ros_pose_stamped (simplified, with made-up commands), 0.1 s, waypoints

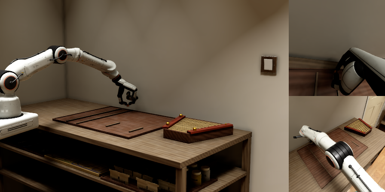R 887 -245 865, 0 -1 -100, 72 -69 0, 2, tips 24 49 155, 26 81 157, 9 62 90, -14 59 80, -31 59 73. Base. Camera -1432 -1608 1414, 87 46 -18, 47 -88 0
pose: {position: {x: 0.8865, y: -0.2451, z: 0.8649}, orientation: {x: 0.920, y: 0.392, z: -0.002, w: 0.002}}
gripper: {position: 0.0016}
thumb: {thumb_x: 0.0242, thumb_y: 0.0488, thumb_z: 0.1546}
index: {index_x: 0.0260, index_y: 0.0810, index_z: 0.1567}
middle: {middle_x: 0.0091, middle_y: 0.0625, middle_z: 0.0903}
ring: {ring_x: -0.0143, ring_y: 0.0586, ring_z: 0.0804}
little: {little_x: -0.0309, little_y: 0.0588, little_z: 0.0727}
base: {forward: 0.0000, left: 0.0000, turn_left: 0.000}

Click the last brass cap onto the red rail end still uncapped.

pose: {position: {x: 0.8721, y: -0.2571, z: 0.8808}, orientation: {x: 0.918, y: 0.397, z: -0.003, w: 0.001}}
gripper: {position: 0.0000}
thumb: {thumb_x: 0.0255, thumb_y: 0.0545, thumb_z: 0.1523}
index: {index_x: 0.0268, index_y: 0.0760, index_z: 0.1543}
middle: {middle_x: 0.0091, middle_y: 0.0640, middle_z: 0.0898}
ring: {ring_x: -0.0148, ring_y: 0.0600, ring_z: 0.0797}
little: {little_x: -0.0303, little_y: 0.0585, little_z: 0.0728}
base: {forward: 0.0001, left: 0.0001, turn_left: 0.000}
